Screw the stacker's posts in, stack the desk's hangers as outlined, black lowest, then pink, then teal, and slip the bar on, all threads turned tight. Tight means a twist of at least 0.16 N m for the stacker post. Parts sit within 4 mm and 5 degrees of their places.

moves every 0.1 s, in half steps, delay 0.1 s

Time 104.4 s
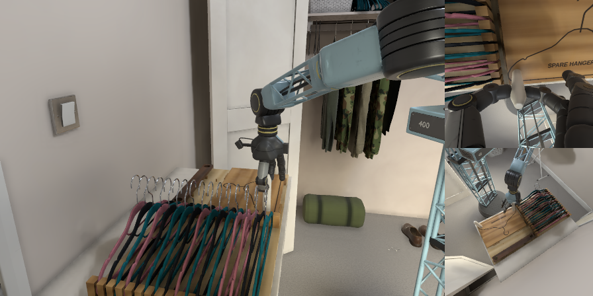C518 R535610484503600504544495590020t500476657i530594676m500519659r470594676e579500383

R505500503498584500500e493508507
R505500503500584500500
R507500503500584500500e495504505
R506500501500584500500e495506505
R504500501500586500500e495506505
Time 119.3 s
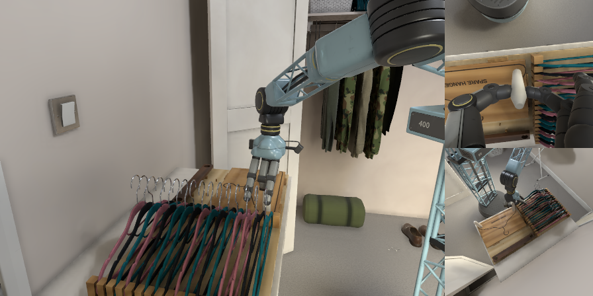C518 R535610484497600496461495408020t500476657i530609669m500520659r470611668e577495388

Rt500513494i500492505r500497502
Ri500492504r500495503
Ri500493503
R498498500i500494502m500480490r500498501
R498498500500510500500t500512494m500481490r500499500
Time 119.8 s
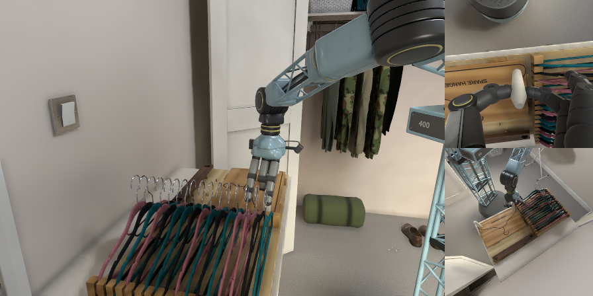C518 R535610484497600496461495408020t500476657i530597675m500520659r470602674e577495388

R498498500500534500500e503500495
R498498500500560500500i500500501r500498501
R498498502500576500500r500496502e505502493
R496498503500584500500
R496498503500584500500e506506489
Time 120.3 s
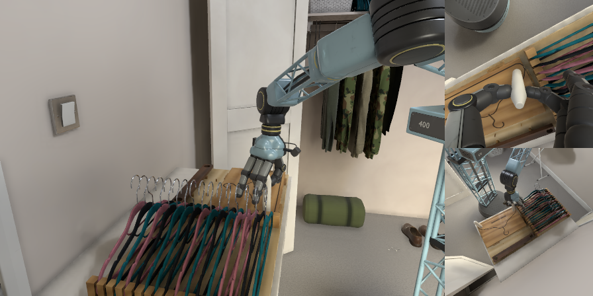C518 R535610484496600497425495434020t500476657i530595676m500520659r470599675e577494387

R496498503500582500500r500498501
R499498504500582500500e505504493
R499498504500582500500e505504493
R499498504500582500500e503504495
R499498506500582500500e503504493
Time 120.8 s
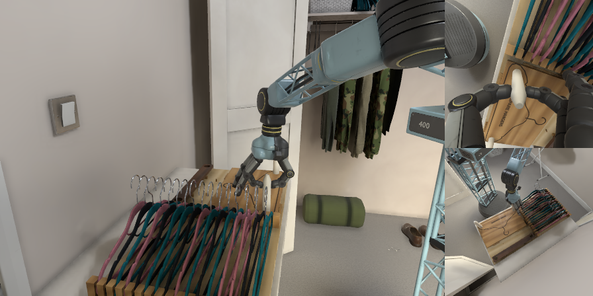C518 R535610484495600501400495503020t500476657i530595677m500520659r470597676e579496384

R499498506500582500500e501506496
R499498506500582500500e501506496
R501498506500582500500e500504500
R501498508500582500500e501506496
R501498508500582500500e498508500
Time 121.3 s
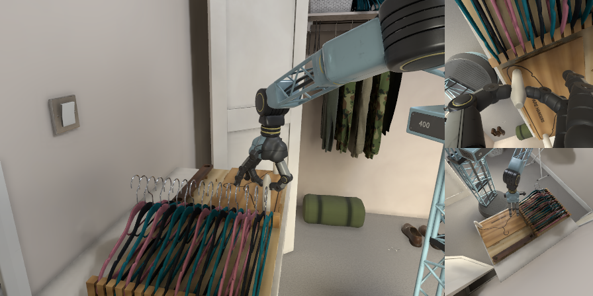C518 R535610484497600504429495570020t500476657i530595677m500520659r470597676e580497383

R503498508500584500500e498508500
R503498508500584500500e496508503
R503498506500582500500e496508503
R505498505500582500500e496508503
R505498505500582500500m500483491r500499500
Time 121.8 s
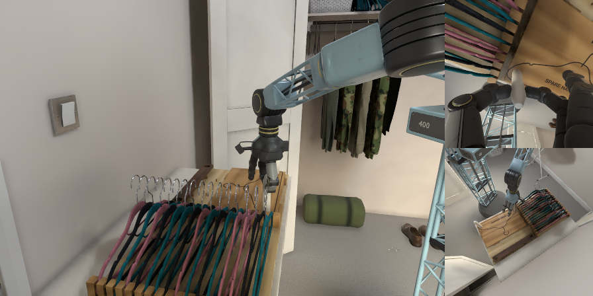C518 R535610484501600505495495600020t500476657i530595677m500519659r470597676e580499382

R505498505500582500500e495506505
R505498505500582500500e493508507
R505498505500582500500r500499500e493508507
R505498505500584500500e493506507
R507498503500586500500e495506505
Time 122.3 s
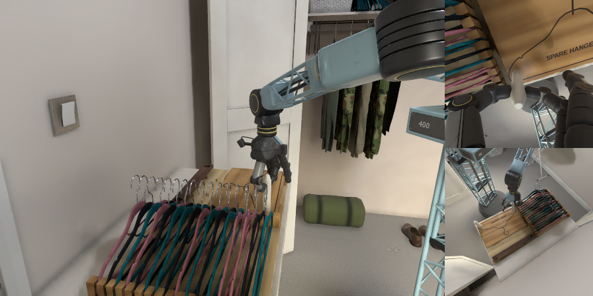C518 R535610484504600503564495577020t500476657i530595677m500519659r470595676e579501383

R507498503500586500500
R505498503500586500500e495504505
R504498501500586500500
R504498501500584500500e496504503
R504498501498584500500
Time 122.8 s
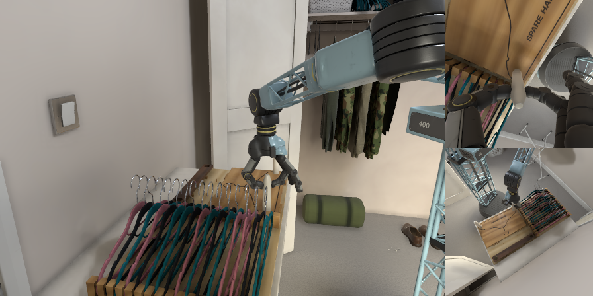C518 R536610484505600500599495509020t500476657i530595677m500519659r470595676e578502384

R504498501500584500500e497502505
R504498499500582500500e498504502
R502498500500570500500
R502498502500554500500e498498502
R502498502500542500500
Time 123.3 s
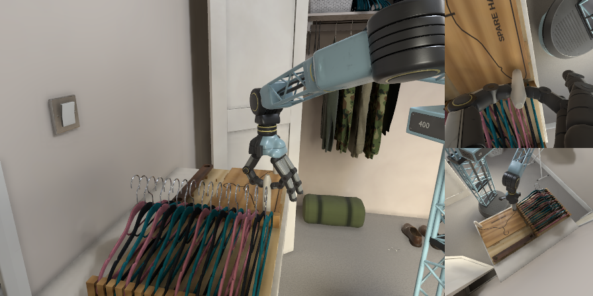C518 R536610484504600496583495444020t500476657i530595677m500519659r470595676e577502386

R502498500500532500500
hold
hold
R502498500500504500500
hold
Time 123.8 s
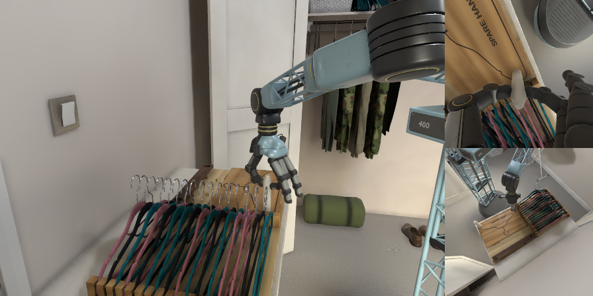C518 R536610484503600496572495431020t500476657i530595677m500519659r470595676e576502386

hold
Rt500509496m500487494
Rt500503499m500496499
Rt500499500m500499500
Rm500500499
Rt500499499m500501499
hold
Rt500497500m500503500
Rt500493501i500511494m500509500r500511494
Rt500489500i500517491m500511500r500517491
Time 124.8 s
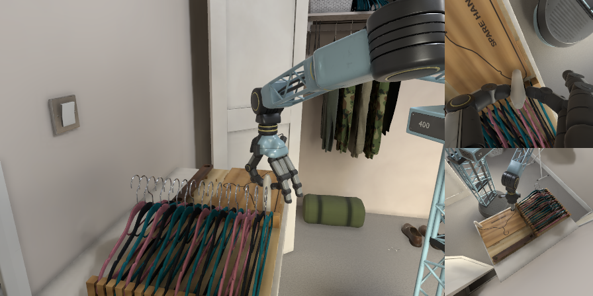C518 R536610484503600496571495430026t500473657i530595677m500522659r470595676e576502386

Rt500492501i500519489r500517490
Rt500497500i500515490r500515490
Ri500509493r500513491
R500494500t500499501i500506495m500503501r500510493
R500470500i500505496r500506495e507488493
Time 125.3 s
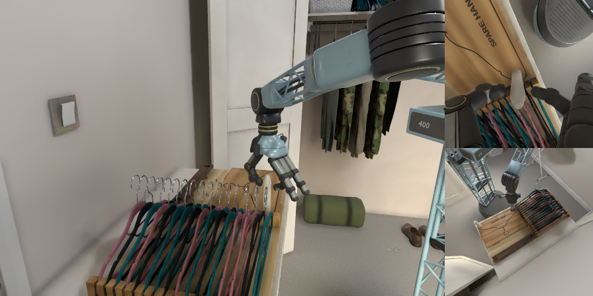C518 R536610484503600496571495430045t500464658i530618663m500533660r470619662e576502386

R500442498500498500500t500498503i500505496m500503503e511472494
R501412492502490500500t500498503i500505496m500503504e524452484
R499398482504480499500e536444474
R496408464508458501500t500499502m500502503e553452455
R493428444512438502500e568464442
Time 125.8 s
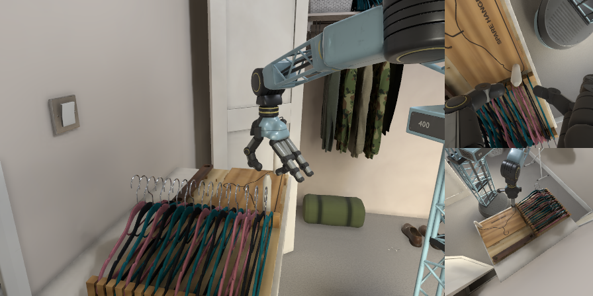C518 R536593482503600498576496435052t500461661i530624658m500537664r470624657e581493382

R493440432515424504500m500500501e581468434
R494446428513418506500e585464438
R494448426509416509500e586456446
R494446426510416511500t500499500e590450453
R494448426510416513500t500499501e591450459
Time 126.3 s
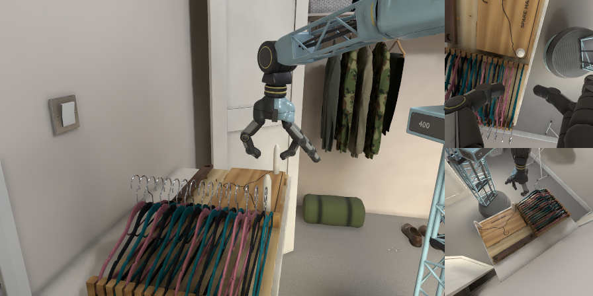C518 R534576465496600508600505498054t500461663i530624657m500538665r470625657e602482367

R496452426510418515500e592450465
R495466420511420518500e594456467
R494484414512424524500e598468466
R496506410511432531500e592484467
R495520410509438533500e584498468
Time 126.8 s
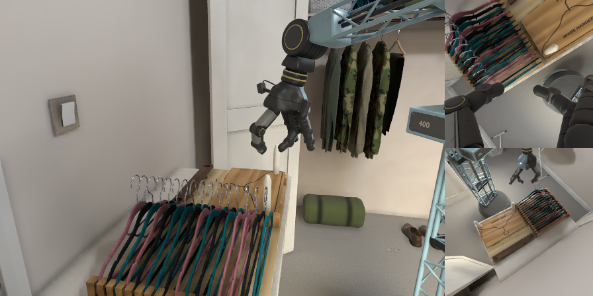C518 R532566445474596507573515567054t500460663i530625657m500538665r470625657e627470357

R494530416505448532500e566514469
R496536424501458530500e548534470
R496532440500468526500
R498522460499478518500
R498514478498488511500
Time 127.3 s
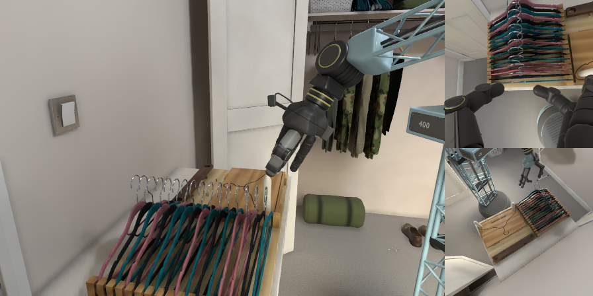C518 R530573423448585495531524592054t500460663i530625657m500538665r470625657e643475349

hold
hold
R500500500
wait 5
R500502502
hold
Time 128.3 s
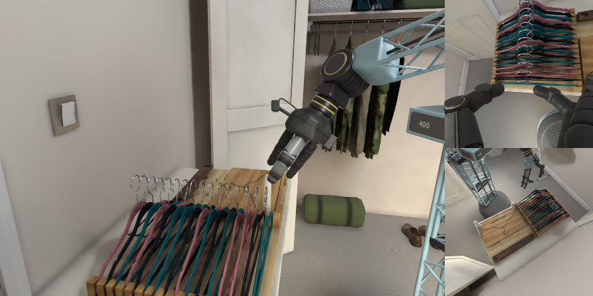C518 R530575420445583491525527593054t500460663i530625657m500538665r470625657e644478348

hold
hold
R488518504t500501499m500499500
R477536506t500503499i500497502m500495499r500497502
R467546507t500503495i500500499m500497495r500500499e456540501
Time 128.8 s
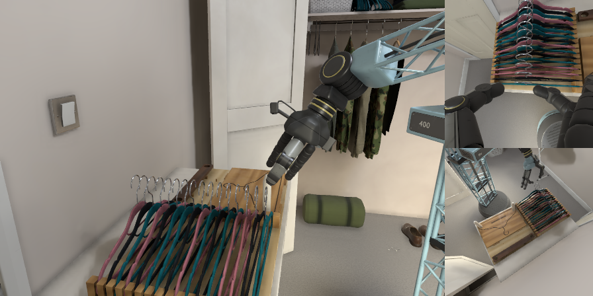C518 R528578421445583491525526593053t500461663i530624657m500538665r470624657e642479348

R467544507t500501499i500500499m500498499r500499500e458542501
R473540508t500499499i500502498m500502499r500502498e462538502
R477532508t500502498m500498498e468532503
R486518504t500506497m500494497
Rt500504498m500496498
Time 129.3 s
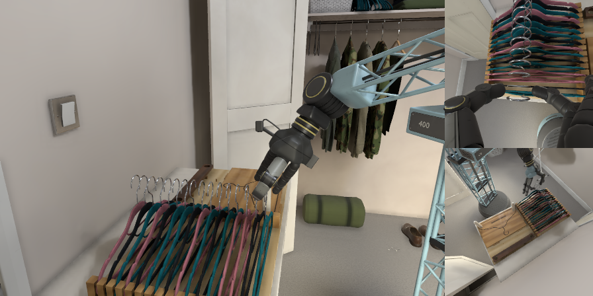C518 R521588423445583491525527593047t500464659i530624657m500534662r470624657e632489348

Rm500497499
Rt500501500m500496500
Rt500503500
Rt500502500m500499499
Rt500505499i500499501m500496498r500499501
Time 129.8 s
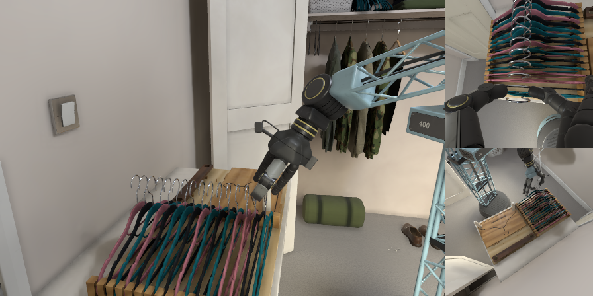C518 R520588423445583491525527593036t500468658i530624656m500528660r470624657e631489348

Rt500503500i500500501m500499500r500501500
Rt500501499m500497499r500500501
Rt500503499i500495505m500493498r500495505
Rt500505498i500493506m500489496r500493506
Ri500491507m500490496r500491507
Rt500507498i500492506m500489496r500492506
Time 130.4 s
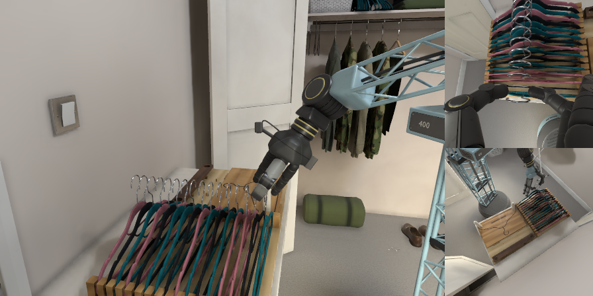C518 R520588423445583491525527593035t500469658i530621660m500527660r470621661e631489348

Rt500507497i500492506r500492506
Ri500492505r500492505
Ri500492505r500492505
Ri500492505r500492505
Ri500492505r500492505
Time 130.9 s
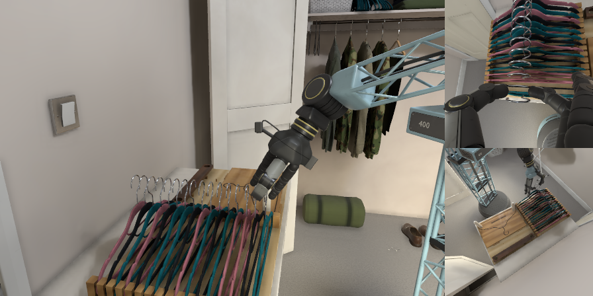C518 R520588423445583491525527593035t500469658i530608670m500527660r470608670e631489348

R500496500
R500472500
R500440502e514454510
R500406502e523432515
R498386500e531418519
